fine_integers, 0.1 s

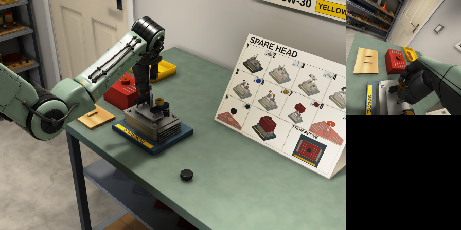R 724 18 140, -1 0 -100, 76 65 0, 16, tips 19 39 147, 31 74 149, 8 74 149, -13 49 73. Base. Camera -168 -759 785, 68 51 -53, 59 -80 0
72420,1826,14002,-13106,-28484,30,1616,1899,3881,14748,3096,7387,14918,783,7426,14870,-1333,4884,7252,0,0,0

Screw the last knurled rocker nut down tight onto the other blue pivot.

72405,1925,14091,-17432,-26130,-84,168,2176,5934,14019,2880,6231,14520,734,6559,14453,-1334,4985,7035,4,0,1
